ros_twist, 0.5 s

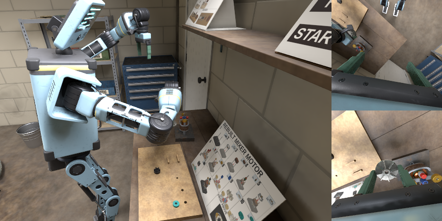R 450 -248 979, -1 0 -100, 60 80 0, 56. L 432 11 1317, 0 0 -100, 0 100 0, 110. Base. Camera -54 -992 1547, 46 74 -48, 84 -54 -2

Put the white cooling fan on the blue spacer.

right_twist: {linear: {x: 0.202, y: 0.066, z: 0.062}, angular: {x: 0.01, y: 0.00, z: 0.10}}
right_gripper: {position: 0.044}
left_twist: {linear: {x: 0.000, y: 0.000, z: 0.000}, angular: {x: 0.00, y: 0.00, z: 0.00}}
left_gripper: {position: 0.110}
cmd_vel: {linear: {x: 0.000, y: 0.000}, angular: {z: 0.000}}
